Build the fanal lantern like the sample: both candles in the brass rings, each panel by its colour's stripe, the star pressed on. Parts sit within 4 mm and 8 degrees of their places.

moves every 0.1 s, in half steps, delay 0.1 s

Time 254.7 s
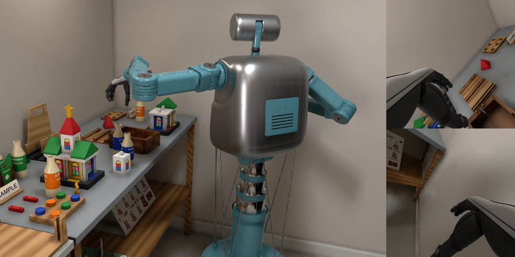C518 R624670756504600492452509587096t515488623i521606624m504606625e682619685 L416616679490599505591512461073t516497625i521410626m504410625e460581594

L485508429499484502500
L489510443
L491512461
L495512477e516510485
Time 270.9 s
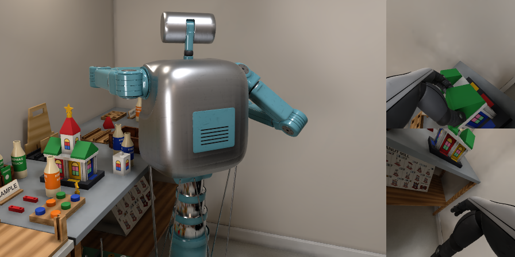C518 R550670704504600492452509587096t515488623i521606624m504606625e609619633 L461633738503599511470511405053t516490624i522422625m505422625e403583656

hold
Lt500487499i499508499m500505500
Lt500496500i500503500m500502500
Lt500501500i500499500m500499500
Lt500501500i500499500
Lt500502500i500498500m500498500
Lt500502500i500498500m500497500
Lt500505500i500493500m500493500
Lt500507500i500490500m500490500
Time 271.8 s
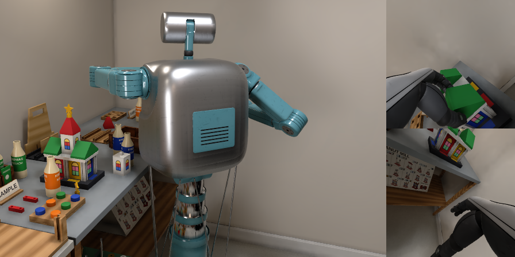C518 R550670704504600492452509587096t515488623i521606624m504606625e609619634 L461633738503599511470511405059t516493624i521419625m505418625e403582656

Lt500504500
hold
Lt499500500
hold
L500496500
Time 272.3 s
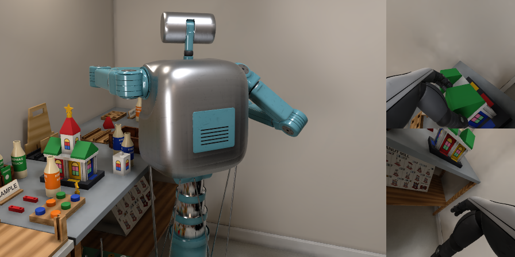C518 R550670704504600492452509587096t515488623i521606624m504606625e609619634 L461633738503599511470511405073t515498624i521409625m505409625e403582656

L500488500
L500478500t500499500
L500460500
L500446500
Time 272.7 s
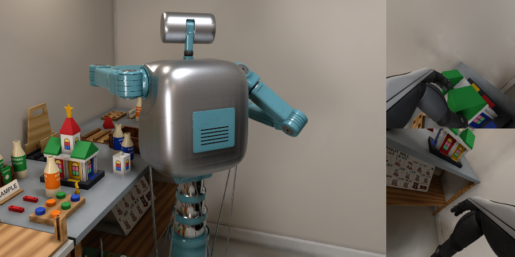C518 R550670704504600492452509587096t515488623i521606624m504606625e609619634 L461630738503599511470511405073t515498624i521409625m505409625e403581656

L500452500
L500468500
L500484500
hold
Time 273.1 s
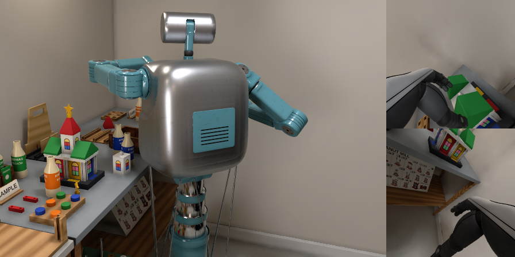C518 R550670704504600492452509587096t515488623i521606624m504606625e609619633 L461621738503599511470511405073t515497624i521409625m505409625e403577656

hold
hold
B498500503
B494501512
B487502524
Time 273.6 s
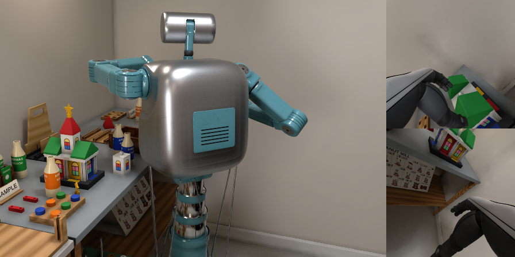C518 R550670704504600492451509587096t515488623i521606624m504606625e609619634 L460621737503599510471511405073t515497624i521409625m505409625e403576655

B480503537
B474503548
B469504557
B465505564
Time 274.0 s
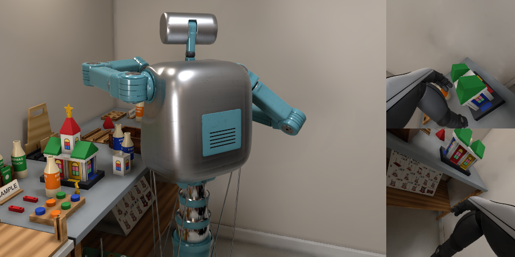C518 R541670700505600492441509580096t515488623i521606624m504606625e609619637 L448621722502599511483511402073t515497624i521409625m505409625e401576636

B462505570
B460504573
B460504573
B461504571
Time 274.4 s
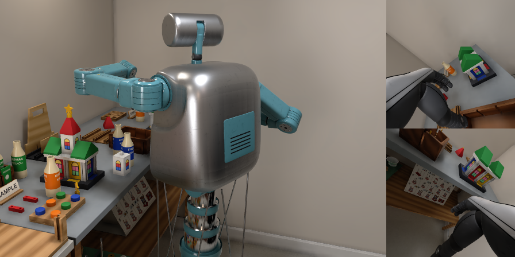C518 R525670688507600494423509563096t515488623i521606624m504606625e606619645 L430620686499599511508511401073t515497624i521409625m505409625e407576588

B463504568
B467504562
B472504553
B477503543
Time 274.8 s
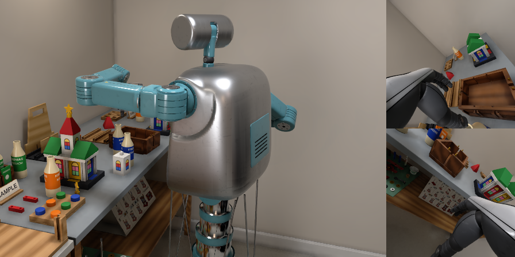C518 R516670677508600496412509547096t515488623i521606624m504606625e603619650 L423620656497599511527511404073t515497624i521409625m505409625e419576556

B483503532
B489502520
B496501508
hold
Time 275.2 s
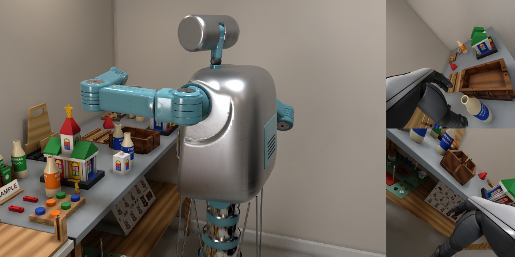C518 R513670673508600496409509541096t515488623i521606624m504606625e602619652 L421620646496599511533511406073t515497624i521409625m505409625e424576545

hold
hold
hold
hold
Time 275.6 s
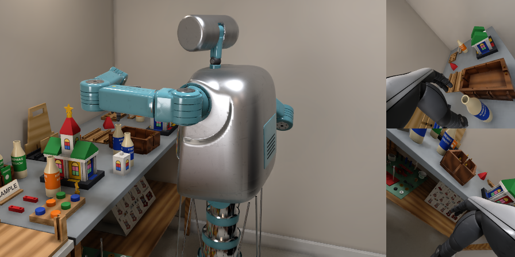C518 R513670673508600496409509541096t515488623i521606624m504606625e602619652 L421620646496599511533511406073t515497624i521409625m505409625e424576545

hold
L504500489t500497500i500502500m500502500
L508500471t500495500m500501500
L514502450500492500500t500498500m500502500
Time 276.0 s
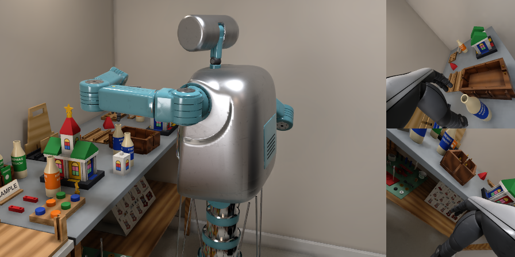C518 R513670673508600496409509541096t515488623i521606624m504606625e602619652 L422620643496599511533511406070t515495624i521411625m505410625e423576543

L519504437498484499500t500495500i500503500m500502500
L521506435496474499500t500501500i500501500m500501500
L519506441495468496500
L516508448495464496500
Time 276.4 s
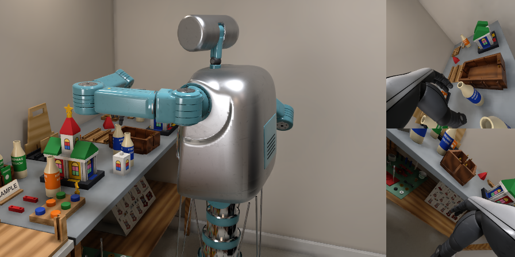C518 R513670673508600496409509541096t515488623i521606624m504606625e602619652 L426621632495600509546510412066t515493624i521412625m505412625e421576535

L515510452495464496500
L514512456495464496500e499494496
L514514456495464496500
L513516458495462496500
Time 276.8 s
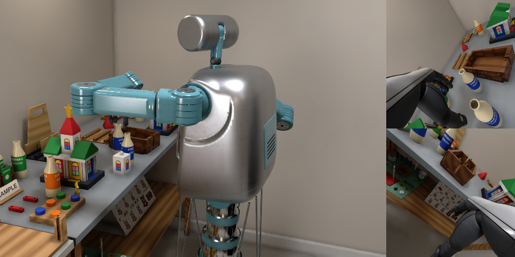C518 R513670673508600496409509541096t515488623i521606624m504606625e602619652 L429624620496600504571506429068t515495624i521412625m505412625e420576532

L513522458495462496500
L513528458495464496500
L513536458495466496500
L511544464497472497500
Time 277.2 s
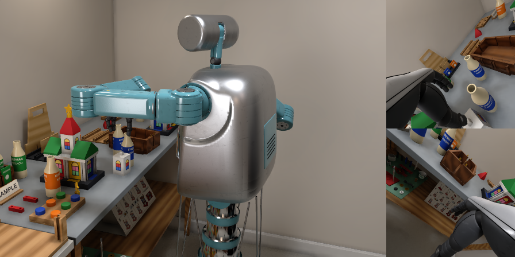C518 R513670673508600496409509541096t515488623i521606624m504606625e602619652 L431629612498600501586502448068t515495624i521412625m505412625e421578532

L508550471499480497500e501524498
L505546480499488497500
L504536489
L501526496
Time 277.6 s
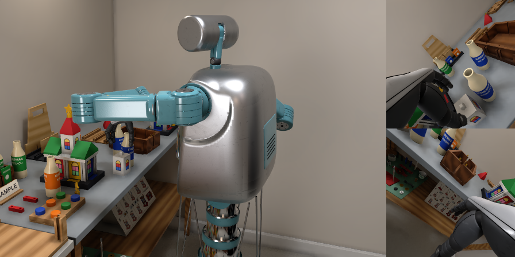C518 R513670673508600496409509541096t515488623i521606624m504606625e602619652 L433639606500600500592500460068t515495624i521412625m505412625e421584532

L501516498
L500508500
hold
hold
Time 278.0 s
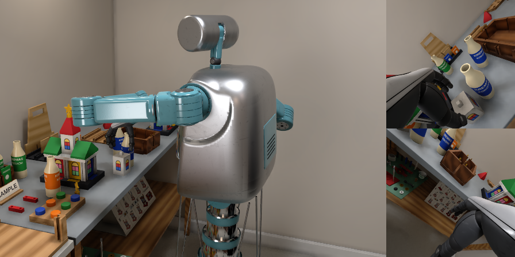C518 R513670673508600496409509541096t515488623i521606624m504606625e602619652 L433641606500600500592500460068t515495624i521412625m505412625e421585531

hold
L500508500
L500518500
L501532498499500502500
L501538498
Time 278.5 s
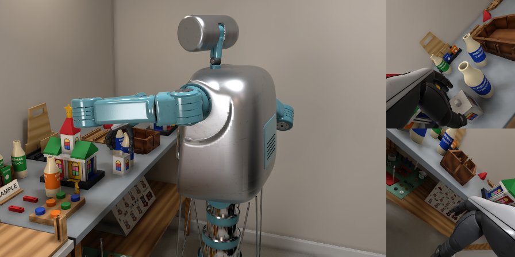C518 R513670673508600496409509541096t515488623i521606624m504606625e602619652 L433644606500600500592500460068t515495624i521412625m505412625e421587531

L502538501
L500532500
L500524500
L500516500e500502500
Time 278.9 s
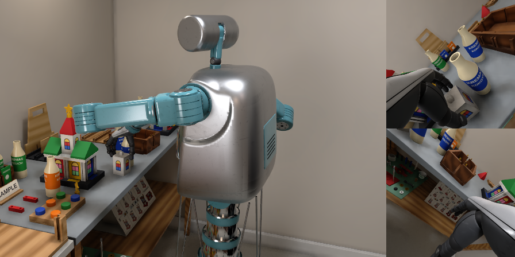C518 R513670673508600496409509541096t515488623i521606624m504606625e602619652 L433651606499600500592500460068t515495624i521412625m505412625e422591532

L500508500
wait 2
Lt500497500i500503500m500503500
Lt500495500i500505500m500505500
Lt500495500
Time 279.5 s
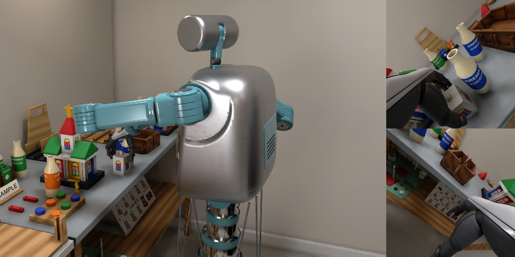C518 R513670673508600496409509541096t515488623i521606624m504606625e602619652 L433653606499600500592500460067t515494624i521413625m505412625e422592532

Lt500495500i500505500m500505500
Lt500495500i500505500m500505500
Li500505500m500505500
Lt500496500i500505500m500505500
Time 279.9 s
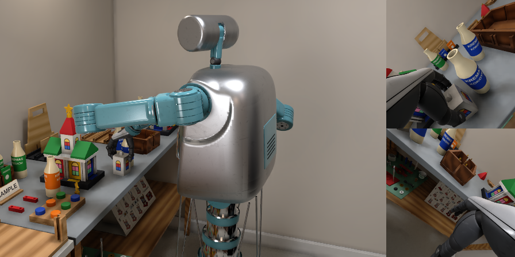C518 R513670673508600496409509541096t515488623i521606624m504606625e602619652 L433653606499600500592500460055t515488624i521419625m505418625e422592532

Lt500496500i500505500m499505500
Lt500496500i500505500m499505500
Lt499500500i500501500m500501500
Lt500494499i500503499m500501499
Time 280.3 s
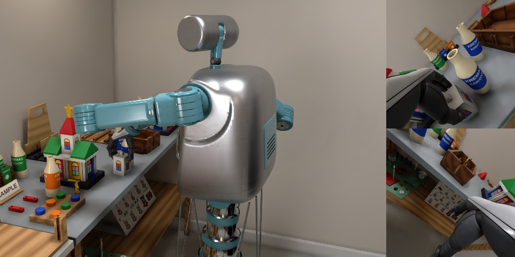C518 R513670673508600496409509541096t515488623i521606624m504606625e602619652 L433653606499600500592500460047t515486624i521424626m504423626e422592532

Lt501489499i500506499m500502499
Lt501486498i499508499m500504499
L500494500
L500488500t501486498i499510499m500506499
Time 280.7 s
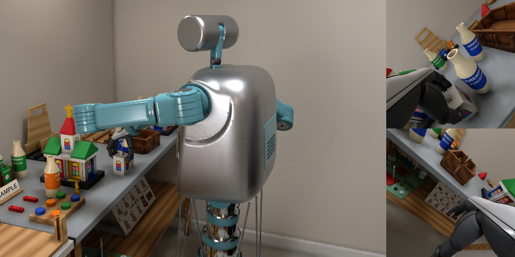C518 R513670673508600496409509541096t515488623i521606624m504606625e602619652 L433653606499600500592500460046t515484624i521424625m504423625e422591532

L500482500
L500482500
L500488500
hold
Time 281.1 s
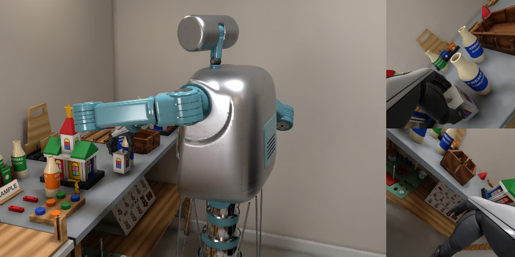C518 R513670673508600496409509541096t515488623i521606624m504606625e602619652 L433649606499600500592501460045t515484624i521424626m504424625e422590532

hold
hold
L500488500
L500472500
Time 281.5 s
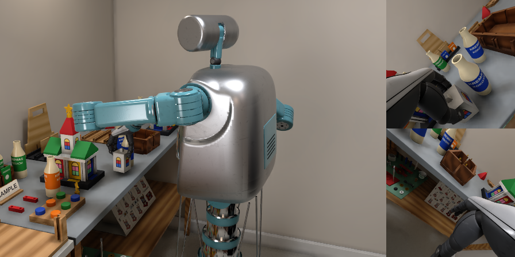C518 R513670673508600496409509541096t515488623i521606624m504606625e602619652 L433648606499600500592500460045t515484624i521424626m504424625e422589532

L500450500
L500428500e494456498
L500412500e494448498
L502402501e494442498
